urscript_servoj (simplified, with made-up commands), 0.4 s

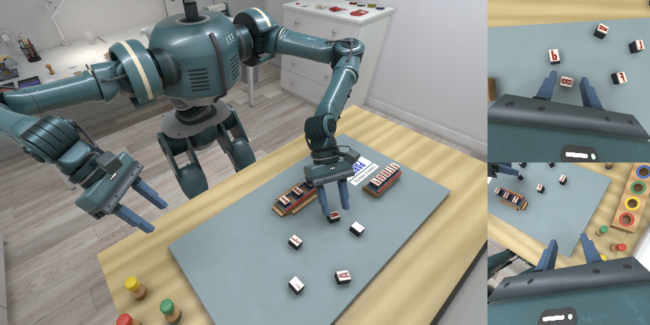R joints 32 96 -24 116 -72 61 -17, 428 -357 1007, 45 37 -81, 63 -77 0, 45. L joints 87 23 -102 91 -126 54 61, 591 25 866, 57 -22 -79, -37 -93 0, 45. Torso joints 341. Base. Camera 774 -378 1406, -60 42 -69, 61 79 -6
right: servoj([0.5623, 1.6673, -0.4120, 2.0331, -1.2590, 1.0717, -0.3003])
right: rq_move(152)
left: servoj([1.5213, 0.4084, -1.7768, 1.5796, -2.2057, 0.9400, 1.0613])
left: rq_move(150)
set_torso([0.341])
set_base([0.000, 0.000, 0.0000])

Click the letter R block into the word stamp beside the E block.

left: servoj([1.4923, 0.4051, -1.7841, 1.5597, -2.2291, 0.9136, 1.0549])
